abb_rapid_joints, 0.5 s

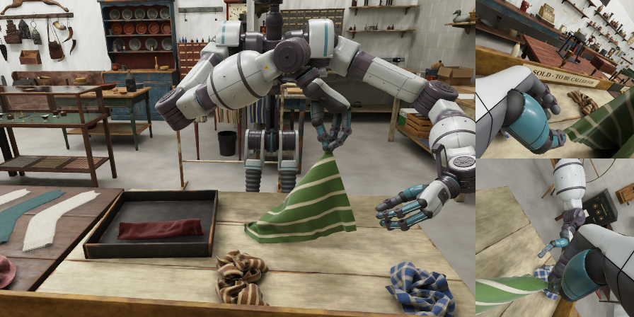R joints 81 16 -58 97 72 -79 -43, 676 158 1130, 37 0 -93, -25 96 -10, 0, tips 19 50 153, 26 63 155, 6 58 153. L joints 56 61 -58 80 143 -43 -16, 711 314 950, -17 -86 -48, -98 19 0, 30, tips 21 -33 153, 30 -83 155, 6 -83 155. Torso joints 533. Base. Camera 1499 11 1402, -93 -11 -36, -11 99 -2
T_ROB_R: MoveAbsJ [81.0,16.0,-58.0,96.9,72.2,-79.2,-42.6], vmax, fine, tool0;
T_ROB_R: g_MoveTo 0.0;
T_ROB_R: Set_thumb [18.6,49.8,152.9];
T_ROB_R: Set_index [25.5,63.3,154.8];
T_ROB_R: Set_middle [5.6,58.0,152.8];
T_ROB_L: MoveAbsJ [56.1,61.0,-57.5,80.3,142.8,-43.0,-15.7], vmax, fine, tool0;
T_ROB_L: g_MoveTo 30.2;
T_ROB_L: Set_thumb [21.3,-32.8,153.5];
T_ROB_L: Set_index [29.8,-83.4,155.1];
T_ROB_L: Set_middle [5.6,-83.4,154.9];
Set_torso [533.0];
Set_base [0.0,0.0,0.0];

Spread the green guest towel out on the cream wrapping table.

T_ROB_R: MoveAbsJ [80.9,16.0,-58.0,96.9,72.2,-79.1,-42.6], vmax, fine, tool0;
T_ROB_R: Set_thumb [24.2,72.3,144.0];
T_ROB_R: Set_index [28.3,45.2,147.3];
T_ROB_R: Set_middle [6.3,54.3,150.6];
T_ROB_L: MoveAbsJ [53.5,59.1,-57.4,83.4,140.5,-35.3,-13.9], vmax, fine, tool0;
T_ROB_L: g_MoveTo 30.0;
T_ROB_L: Set_thumb [21.5,-32.7,153.6];
T_ROB_L: Set_index [29.8,-83.3,155.1];
T_ROB_L: Set_middle [5.6,-83.3,155.0];
Set_base [0.0,-0.1,0.0];
